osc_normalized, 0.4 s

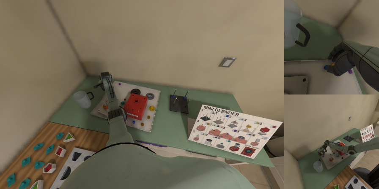R 843 -27 81, -3 -1 -100, 98 18 -3, 23, tips 20 35 148, 31 78 149, 8 78 149, -13 48 79. Base. Head -29 49. Camera 98 -37 773, 57 -31 -76, -48 -88 0

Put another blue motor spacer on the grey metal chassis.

[0.008, -0.061, -0.129, -0.001, -0.002, 0.030, 0.55, 0.000, 0.000, 0.000, 0.000, 0.000, 0.000, 0.000, 0.000, 0.000, 0.000, 0.000, 0.000, 0.000, 0.000, 0.000, 0.000, 0.000]
